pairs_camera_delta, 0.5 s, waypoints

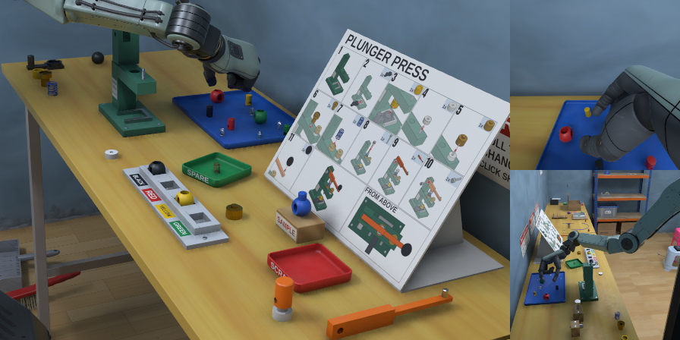R -61 -192 1764, -23 41 88, 96 -7 28, 23, tips 19 27 149, 20 85 150, 8 53 89, -13 48 80. Camera 623, 6 -91 -40

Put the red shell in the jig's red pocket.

position x=-20 y=+18 z=+76 rotation rx=-1.3 ry=-2.0 rz=-1.6 grip=-1 thumb thumb_x=+0 thumb_y=+0 thumb_z=+0 index index_x=+0 index_y=-1 index_z=+0 middle middle_x=+0 middle_y=+0 middle_z=+0 ring ring_x=+0 ring_y=+0 ring_z=-1
